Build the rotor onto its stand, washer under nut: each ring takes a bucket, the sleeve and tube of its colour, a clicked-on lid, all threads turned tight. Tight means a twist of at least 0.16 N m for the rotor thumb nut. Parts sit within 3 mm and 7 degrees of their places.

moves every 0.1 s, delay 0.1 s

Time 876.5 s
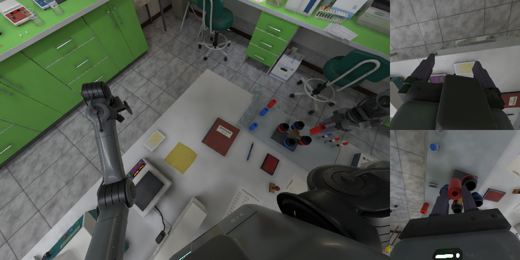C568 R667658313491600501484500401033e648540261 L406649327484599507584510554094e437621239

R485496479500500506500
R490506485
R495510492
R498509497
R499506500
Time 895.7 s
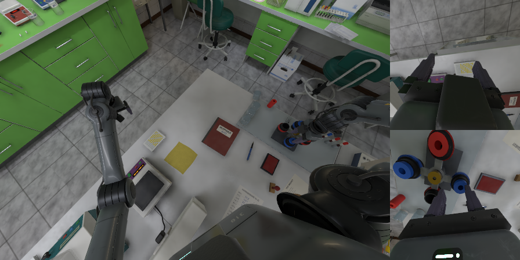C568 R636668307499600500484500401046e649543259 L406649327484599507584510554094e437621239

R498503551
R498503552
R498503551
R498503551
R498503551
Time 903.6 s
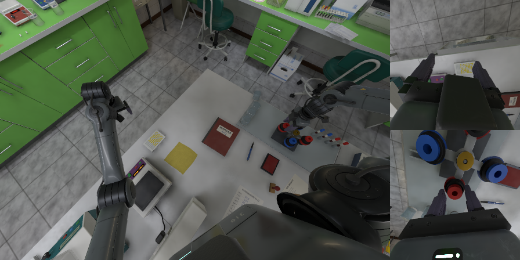C568 R633672324499600500484500401046e648551271 L406649327484598507584510554094e437621239

R523486499
R536490498
R546496497e502497492
R550499497
R550499498
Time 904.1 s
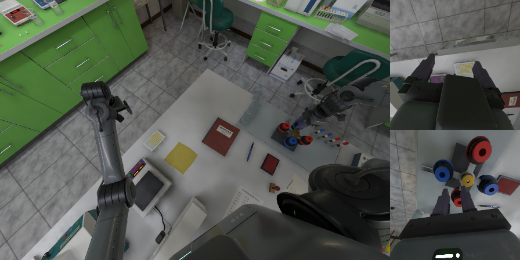C568 R651667324499600500484500401029e649548267 L406649327484599507584510554094e437621239

R550499497500500499500
R550499498
R550499497500500499500
R549500497
R543504498500500499500
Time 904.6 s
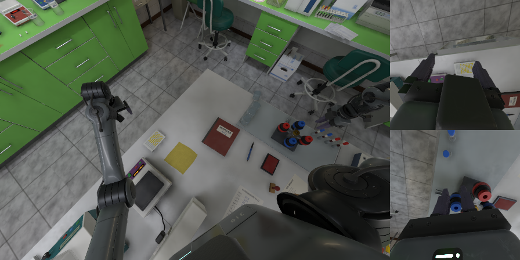C568 R678667322500600500484500401029e648551271 L406649327484599507584510554094e437621239

R536510498
R524517499
R512521500
R504518500
R500511500
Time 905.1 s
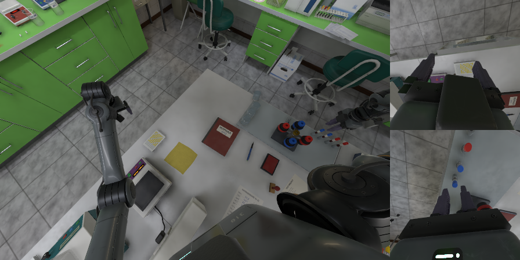C568 R692673322500600499484499401029e647558277 L406649327484599507584510554094e437621239

R500505500
hold
hold
hold
hold
R500504500
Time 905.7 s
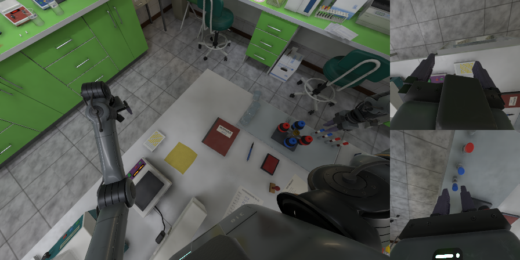C568 R693676321501600500484500401029e646560278 L406649327484598507584510554094e437621239

R500510500
R500515500500500501500
R500517499500500501480
R500514500
R500509500
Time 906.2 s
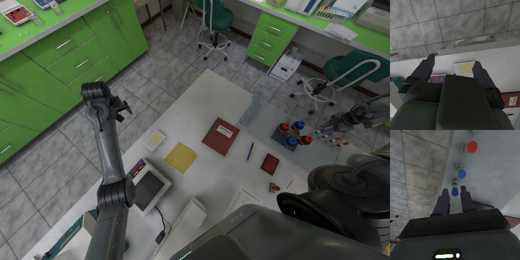C568 R693683321500600500484499401029e645564280 L406649327484598507584510554094e437621239

R500504500
R500501500
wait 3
R500499500
R500494500
R500486500
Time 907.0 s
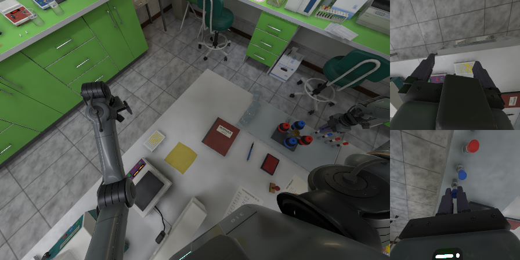C568 R693684321500600500484500401014e645565281 L406649327484598507584510554094e437621239

R500473500
R499461500
R492454501
R483454503
R472459505e502471479
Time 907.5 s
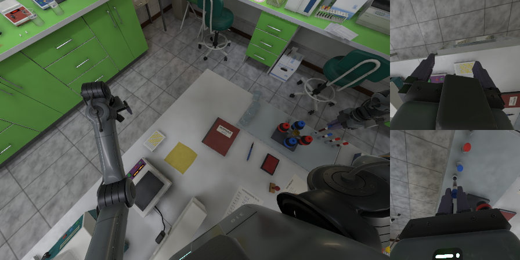C568 R690665322501600500484500401014e647550272 L406649327484599507584510554094e437621239

R462467507500500501500e502478480
R455475508
R452483508
R454488508
R460492507
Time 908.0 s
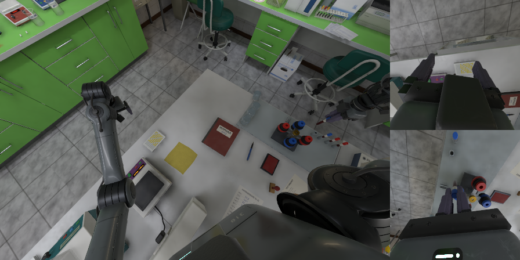C568 R671651325500600500484500401014e648542264 L406649327484598507584510554094e437621239

R470501505
R480509503500500501500
R489512502
R496510501
R500506500
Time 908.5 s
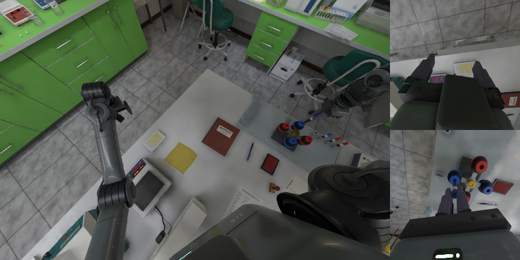C568 R656652328499600500484500401014e648542265 L406649327484598507584510554094e437621239

hold
hold
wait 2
R500502501
R500504501500500499500
R500506500
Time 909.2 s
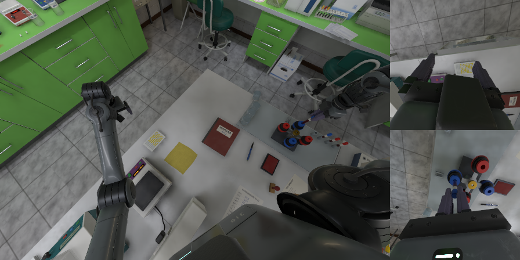C568 R656654328499600500484500401014e648543265 L406649327484599507584510554094e437621239

R500507500
R500513500
R500518500
R500519500
R500518500
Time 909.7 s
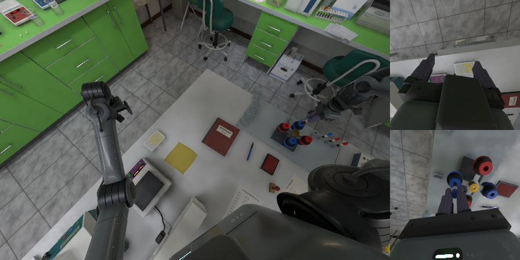C568 R656660328500600500484500401014e648546268 L406649327484599507584510554094e437621239

R500516500
R500513500
R500510500
R500508500500500500514
hold
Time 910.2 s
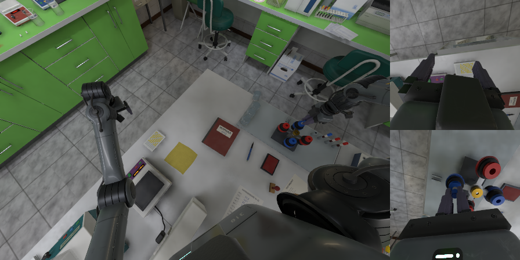C568 R656668328500600500484500401014e648550271 L406649327484598507584510554094e437621239

hold
hold
hold
hold
R500499500
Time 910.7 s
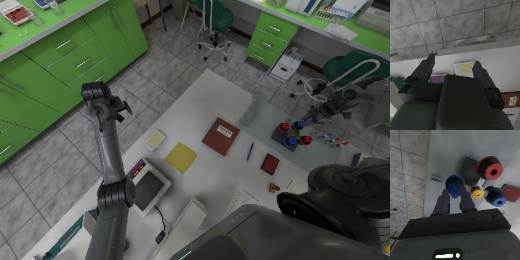C568 R656669328500600500484500401028e647550271 L406649327484598507584510554094e437621239

R501494500
R502488499
R508483497
R517481495
R529489492
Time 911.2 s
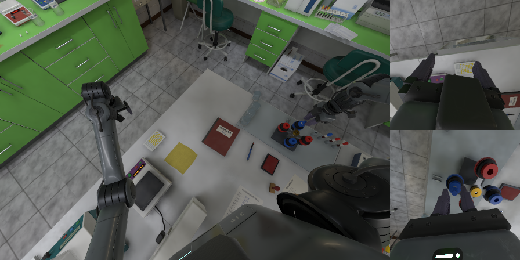C568 R658665327500600500484500401028e648547269 L406649327484598507584510554094e437621239

R539500489
R544508487
R545511487
R546511487
R546511486
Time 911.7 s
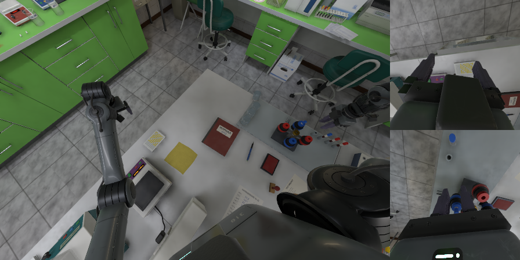C568 R678665321500600500484500401028e648548269 L406649327484599507584510554094e437621239

R544511487
R539511489
R528515492499500499500
R516519495
R506516498
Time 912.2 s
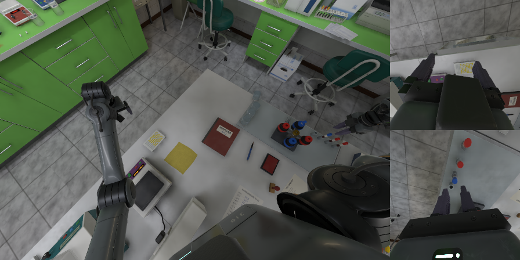C568 R700671315500600499484499401028e647558275 L406649327484599507584510554094e437621239

R502510499
R501505500
hold
hold
hold
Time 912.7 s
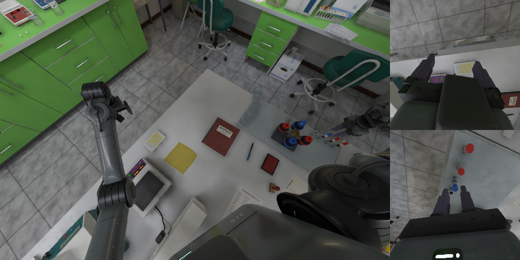C568 R702676315500600499484499401028e647562277 L406649327484598507584510554094e437621239

hold
R500504500
R500510500
R499515500501500501500
R499517500501500500480
R499514500
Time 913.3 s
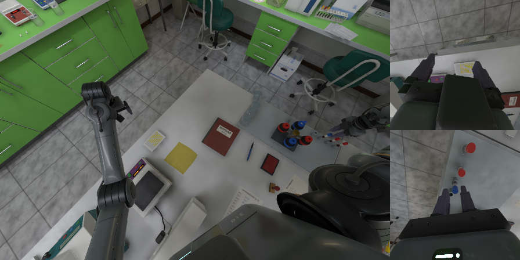C568 R702680314500600500484499401028e646565278 L406649327484598507584510554094e437621239

R500508500
R500504500
hold
hold
hold
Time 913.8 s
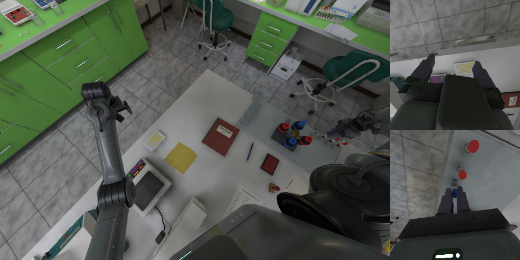C568 R702684315500600500484500401014e645568280 L406649327484599507584510554094e437621239

hold
R500500500
R500496500
R500489500
R500475499
R499464499500500501500
R494457498
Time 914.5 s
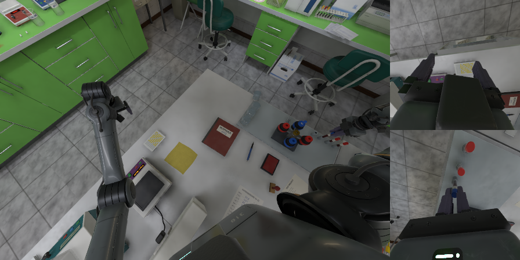C568 R701674314500600500484500401014e647560276 L406649327484598507584510554094e437621239

R486455498
R475460496
R465469494
R457479491
R453487490
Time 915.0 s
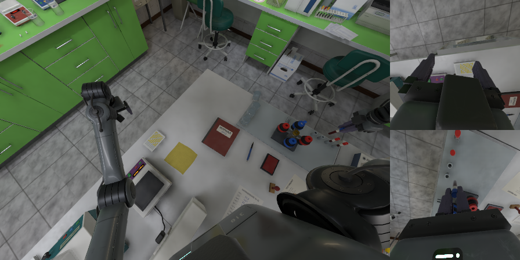C568 R689656312500600500484500401014e647542266 L406649327484598507584510554094e437621239

R451491491
R451493491
R451493490
R451493490
R451493490
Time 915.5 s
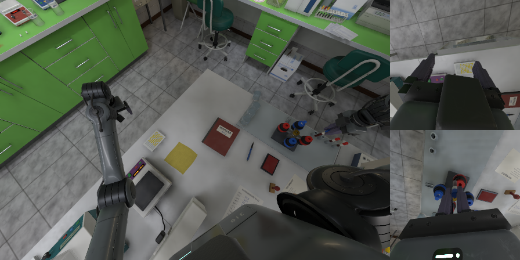C568 R660651306500600500484500401014e645529252 L406649327484598507584510554094e437621239

R452494491
R457495492
R463497493
R473504494
R483512496
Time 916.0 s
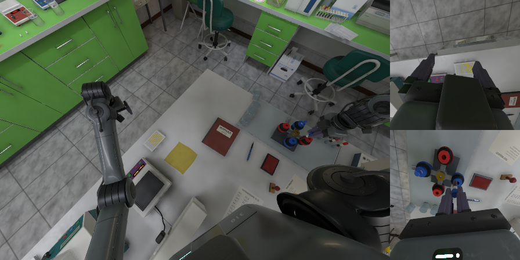C568 R639649302500600500484500401014e644526249 L406649327484598507584510554094e437621239

R492513499
R497510500
R500505500
hold
hold
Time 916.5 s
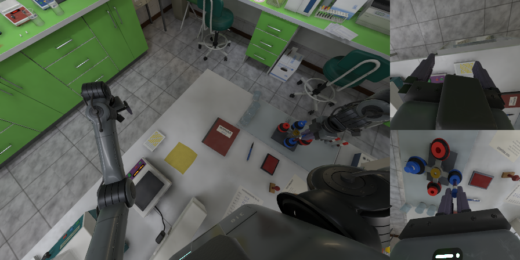C568 R636654301500600500484500401014e645529251 L406649327484598507584510554094e437621239

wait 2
R500502500
R500505500
R500506501
R500507500
R500513500
R500519500
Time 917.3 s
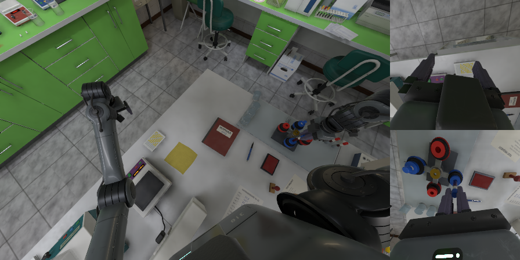C568 R636656302500600500484500401014e646530253 L406649327484598507584510554094e437621239

R500519500
R500517500
R500515500
R500513499
R500510500
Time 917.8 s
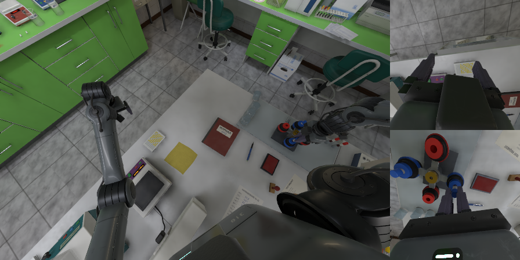C568 R636666302499600500484500401014e647536258 L406649327484598507584510554094e437621239

R500508500500500500514
R500504500
hold
hold
hold
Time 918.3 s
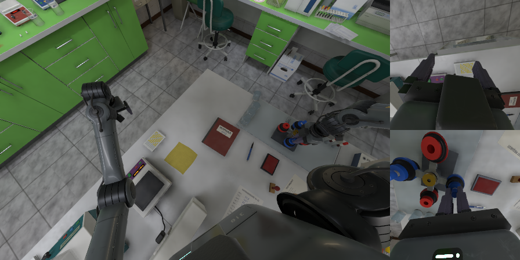C568 R636669301500600500484500401017e647538260 L406649327484598507584510554094e437621239

hold
R500499500e501502497
R501494500
R502488500
R509481501
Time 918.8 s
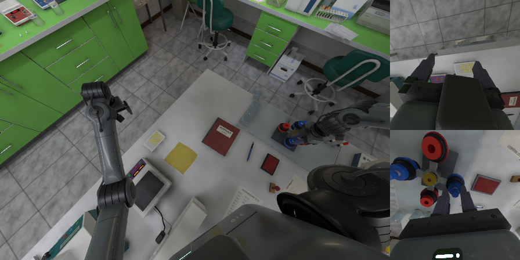C568 R636668302500600500484500401028e648538259 L406649327484599507584510554094e437621239

R519479502500500499500
R534487502499500497500
R544499503499500494500
R549505504499500494500
R551506505499500494500
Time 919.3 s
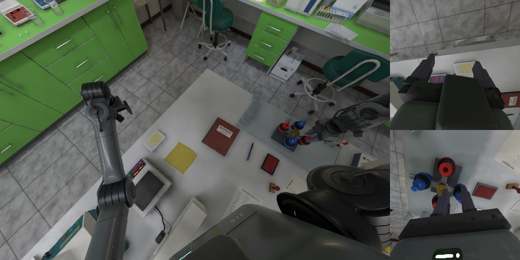C568 R650661303504600499484500401028e646533256 L406649327484599507584510554094e437621239

R553507504499500494500
R552507504499500494500
R552507504499500494500e503515511
R551507504499500495500
R551507504499500495500
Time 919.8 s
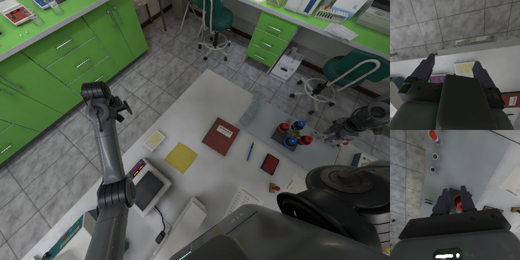C568 R678665305515599497484499401028e647538263 L406649327484599507584510554094e437621239

R551507504499500494500
R549506504499500493500
R544507504500500494500
R532513503500500496500
R519517502
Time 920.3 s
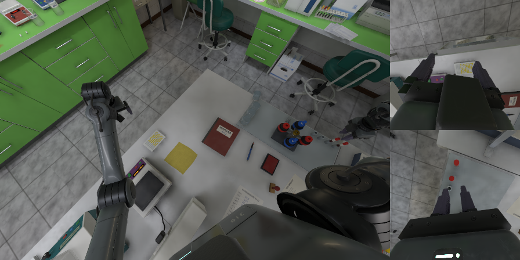C568 R707669307525597495484499401028e647552273 L406649327484599507584510554094e437621239

R508516501
R502511500
R500505500
hold
R500500500
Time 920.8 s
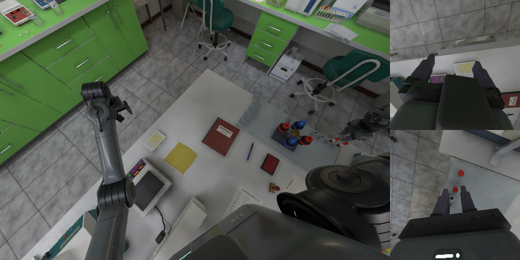C568 R711675308526596495484499401028e647557276 L406649327484599507584510554094e437621239

hold
hold
R500505500
R500511500
R499517499
R499519499501500500480
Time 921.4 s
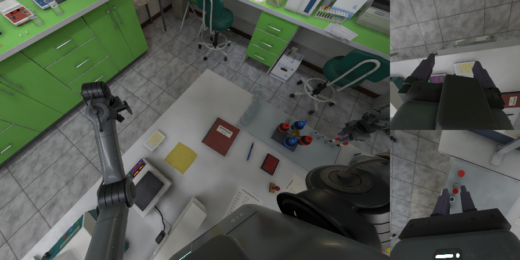C568 R711680308526596495484499401028e646560278 L406649327484599507584510554094e437621239

R500516500
R500510500
hold
R500501500
hold
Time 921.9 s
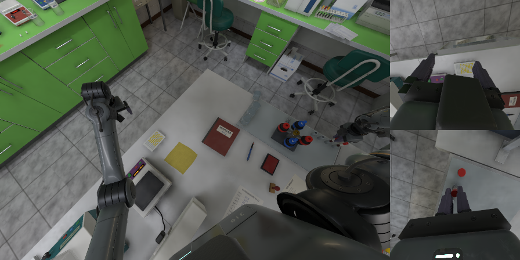C568 R710685308526597496484500401014e646564279 L406649327484599507584510554094e437621239

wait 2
R501499500
R501494500
R500486500
R499474500
R495465499500500501500
R483467499
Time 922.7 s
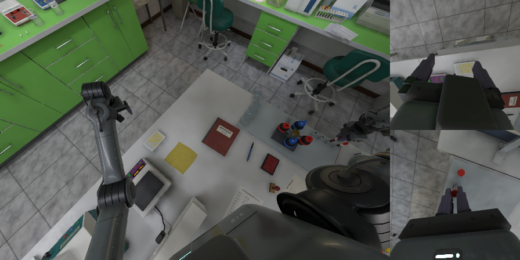C568 R710676308526596496484500401014e647555275 L406649327484598507584510554094e437621239

R470473498
R458477498e500468477
R453478498
R452479497499500500500
R452479497
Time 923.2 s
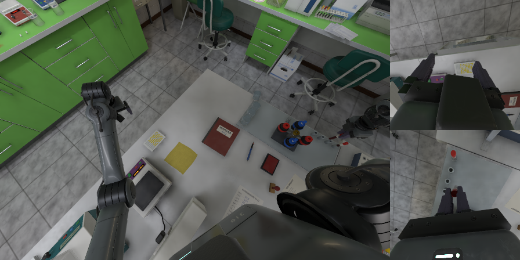C568 R693663307526597496484501401014e647541265 L406649327484598507584510554094e437621239

R451479497
R452480497
R458482498500501500500
R464486498
R473497498
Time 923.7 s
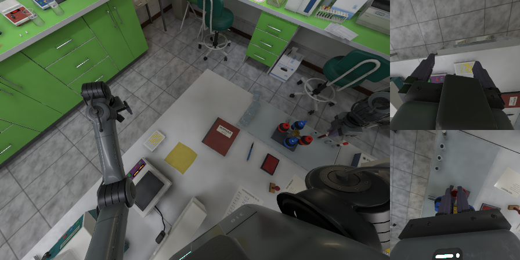C568 R666650305527596496484500401014e644528257 L406649327484598507584510554094e437621239

R481507499
R489511500
R497509500
R500505500
hold
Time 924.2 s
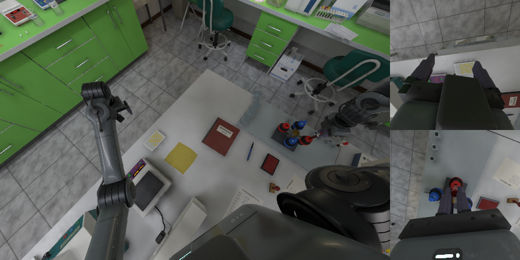C568 R659653305526596496484500401014e644530259 L406649327484598507584510554094e437621239

hold
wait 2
R501503500
R502505500
R501506500
R500507500
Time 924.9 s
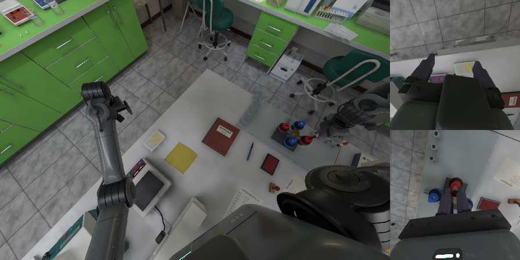C568 R659655305526596496484500401014e645531260 L406649327484599507584510554094e437621239

R500513501
R500518501
R500519500
R500518499
R500515499
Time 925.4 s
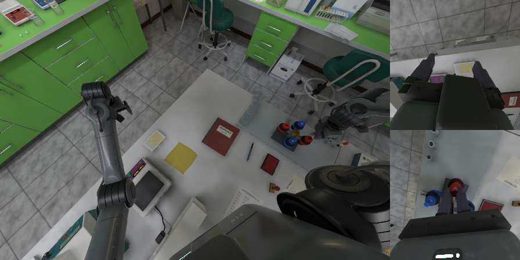C568 R659662305526596496484500401014e646535264 L406649327484598507584510554094e437621239

R500513500
R500511501
R500509500499500501514e502508502
hold
R500500500
